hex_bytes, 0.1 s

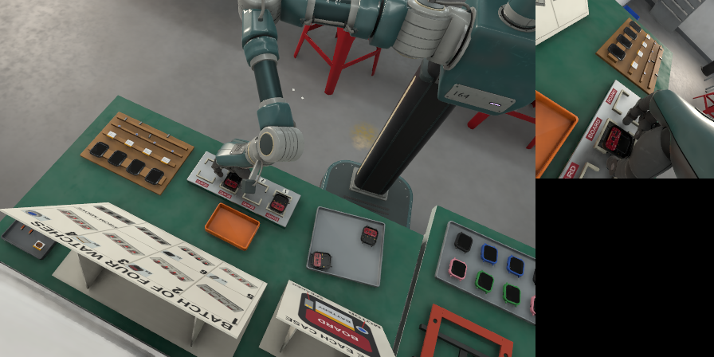R -16 800 436, 3 100 -2, -90 4 43, 30, tips 15 17 124, 15 80 125, 6 44 73, -10 41 63, -22 40 57. Base. Camera 827, 8 87 48, 100 -9 0

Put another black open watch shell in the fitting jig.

7FD7FA7B3800800800B248008008008007E4800800800800800800800800800800800800800
